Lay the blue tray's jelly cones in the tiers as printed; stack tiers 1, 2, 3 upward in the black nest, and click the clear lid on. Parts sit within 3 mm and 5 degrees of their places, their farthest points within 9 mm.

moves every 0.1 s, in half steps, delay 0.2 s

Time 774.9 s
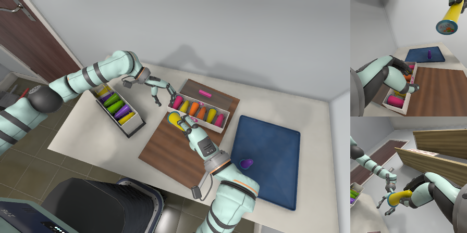C565 R498604291457560568473420553018t512524605i518553606m503554605e507653209 L482637330516583447402509484034t513484605i518437605m504437605e385609320

hold
hold
hold
hold
R494502506502500496500 L500486496t500502500i500498500m500499500
R491508515503500491500 L503474491498498501500
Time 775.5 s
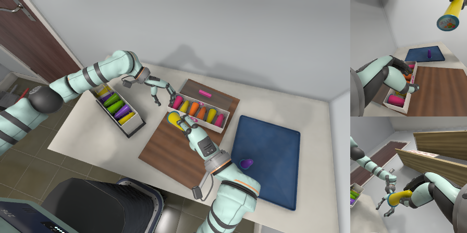C565 R498604291456560567472420553018t512524605i518553606m503554605e507653209 L481637331516583447402509484034t513484605i518437605m504437605e385609320

R486520533506500484500 L511454484496494505500
R481530548510502479500 L518436479494490509500
R477536557513502472500 L522426472492490510500
R477538557514500470500e457518547 L524428468492490510500
R481530548511500476500 L521452465495492508500
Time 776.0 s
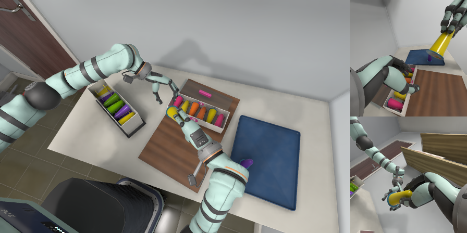C565 R495612302466561572459422547018t512524605i518553606m503554605e501656216 L486624326515582444403502478037t512486605i518435605m504436605e389601320

R486522533508502483500 L515478464496494505500
R490510518505502490500 L509496470497496502500
R494502509 L503504479
R497498502501500497500 L500506488
hold
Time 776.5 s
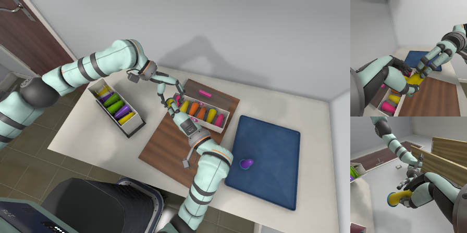C565 R492617311475560576449425542018t512524605i518553606m503554605e494658223 L490619318514581442404497473038t512486605i518435605m504436605e392596318

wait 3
L496498498t500494500i500505500m500504500
L496500498
Li500505500m500504500
L496498498t500495500i500505500m500504500
Lt500496500i500505500m500504500
